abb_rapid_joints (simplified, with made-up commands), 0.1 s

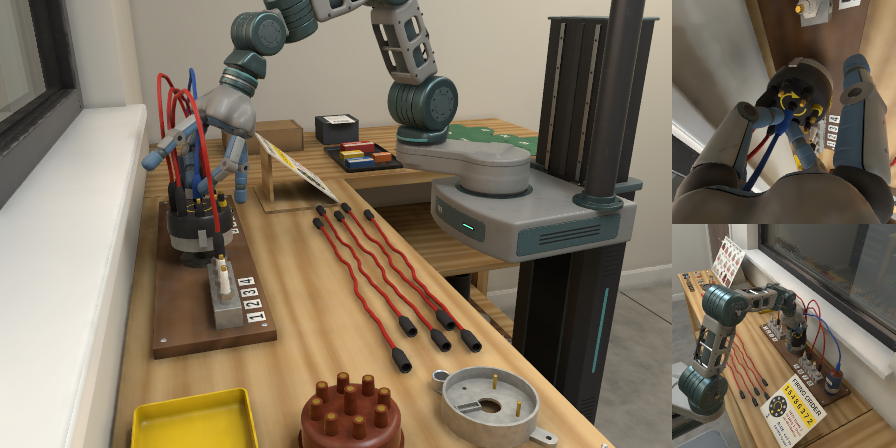R joints 52 -70 18 96 -3 35 -102, 658 35 1014, 48 19 -86, -50 86 -9, 9, tips 0 -13 157, 102 0 154, 0 15 158, -101 0 154. Torso joints 574. Base. Camera 755 963 1283, -32 -88 -36, -94 34 -2
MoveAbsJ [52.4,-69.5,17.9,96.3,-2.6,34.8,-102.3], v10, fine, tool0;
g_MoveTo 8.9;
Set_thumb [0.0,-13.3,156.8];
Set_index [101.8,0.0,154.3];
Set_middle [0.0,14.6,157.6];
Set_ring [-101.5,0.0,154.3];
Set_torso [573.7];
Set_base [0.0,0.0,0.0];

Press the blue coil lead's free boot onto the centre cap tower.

MoveAbsJ [52.4,-69.5,18.8,96.8,-2.6,33.6,-102.3], v40, fine, tool0;
g_MoveTo 0.0;
Set_thumb [0.0,11.2,140.3];
Set_index [102.8,0.0,153.3];
Set_middle [0.0,-23.4,128.1];
Set_ring [-102.0,0.0,154.1];
